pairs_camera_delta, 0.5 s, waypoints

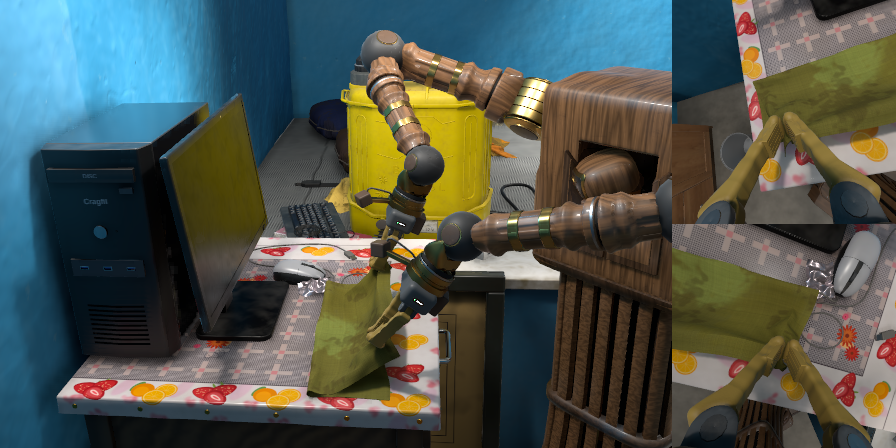R 81 72 1323, -37 85 37, 6 -37 93, 1. L 65 172 1072, -56 74 38, 12 -38 92, 1. Camera 645, -4 -93 -37

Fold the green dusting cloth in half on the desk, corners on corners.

R: position x=-49 y=-26 z=-9 rotation rx=+0.0 ry=-1.1 rz=+0.8 grip=-1 | L: position x=-44 y=-26 z=-10 rotation rx=+0.0 ry=-2.9 rz=+1.4 grip=-1
